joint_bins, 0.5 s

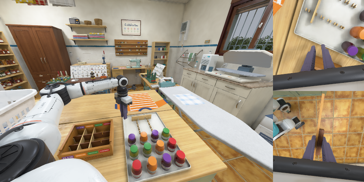R joints 146 65 -117 117 121 -102 4, 339 -300 296, 0 -1 -100, 73 -69 0, 19. L joints 90 79 -88 92 90 -92 14, 426 489 116, -1 0 -100, 0 -100 0, 20. Torso joints 389. Base. Head 46 25. Camera 134 66 542, 63 65 -42, 72 -70 0

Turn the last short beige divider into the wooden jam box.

131 127 126 127 129 128 127 0 133 64 114 48 131 137 43 39 126 128 128 128 128 128
